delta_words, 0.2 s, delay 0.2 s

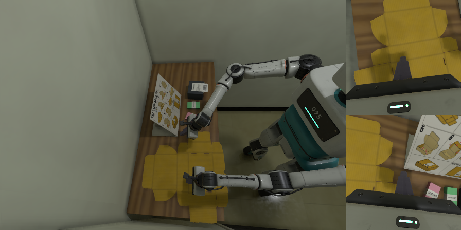R -46 996 434, -43 89 12, 8 -9 99, 0. L -22 1020 154, -37 92 12, 8 -10 99, 0. Base. Camera 1061, -9 86 50, 99 11 0

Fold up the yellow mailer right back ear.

R right 0 L right 10 down 25 away 3 tipnear 2 ccw 1 tipright 2 open 1 B500500500
